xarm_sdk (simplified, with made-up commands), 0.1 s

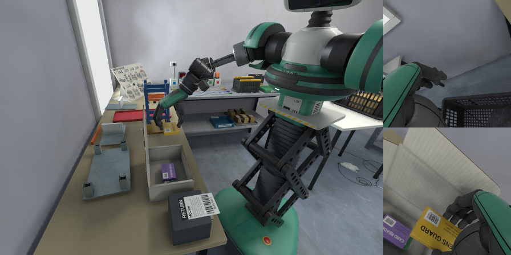R 527 -131 205, 2 -1 -100, 97 -23 2, 48, tips 15 15 124, 21 78 125, 4 78 125, -12 77 122, -28 75 109. L 382 449 302, 0 0 -100, -100 0 0, 96, tips 15 12 123, 21 -106 124, 4 -106 125, -13 -107 122, -28 -104 102. Base. Camera 735 396 501, -44 -77 -47, -88 48 4
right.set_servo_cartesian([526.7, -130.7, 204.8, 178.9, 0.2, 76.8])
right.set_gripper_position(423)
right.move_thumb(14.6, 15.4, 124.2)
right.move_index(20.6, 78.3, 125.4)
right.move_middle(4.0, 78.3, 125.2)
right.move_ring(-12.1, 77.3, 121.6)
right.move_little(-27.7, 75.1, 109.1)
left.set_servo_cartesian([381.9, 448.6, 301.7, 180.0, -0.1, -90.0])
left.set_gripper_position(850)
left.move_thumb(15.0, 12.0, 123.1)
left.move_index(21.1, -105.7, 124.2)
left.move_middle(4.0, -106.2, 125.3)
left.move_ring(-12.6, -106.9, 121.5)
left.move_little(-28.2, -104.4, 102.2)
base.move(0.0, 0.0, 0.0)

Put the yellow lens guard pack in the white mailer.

right.set_servo_cartesian([534.2, -104.6, 152.5, 178.9, 0.2, 75.8])
right.set_gripper_position(295)
right.move_thumb(14.2, 29.4, 122.2)
right.move_index(20.3, 71.3, 124.6)
right.move_middle(3.4, 73.6, 124.3)
right.move_ring(-12.5, 75.4, 121.3)
right.move_little(-27.6, 75.0, 109.1)
left.set_servo_cartesian([381.9, 448.7, 301.5, 180.0, -0.1, -90.0])
base.move(-0.1, 0.1, 0.0)
